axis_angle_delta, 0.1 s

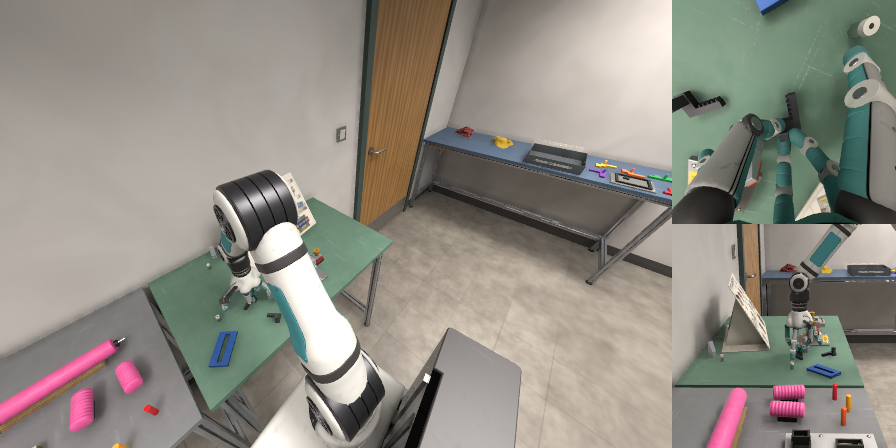R 532 -84 34, 0 -1 -100, 79 -62 0, 9, tips 0 -11 146, 96 -31 141, 8 10 146, -8 11 146, -100 -33 140. Base. Camera -6 117 771, 47 -63 -63, -80 -60 0

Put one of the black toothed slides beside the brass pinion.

position: -0.1 -0.5 2.5; rotation: -0.16 -0.92 -0.35 1.4; gripper: 0.0; thumb: 0.0 1.1 -0.7; index: -0.7 0.2 0.4; middle: -0.7 -0.7 -0.5; ring: 0.7 -0.9 -0.6; little: 0.1 0.0 0.0
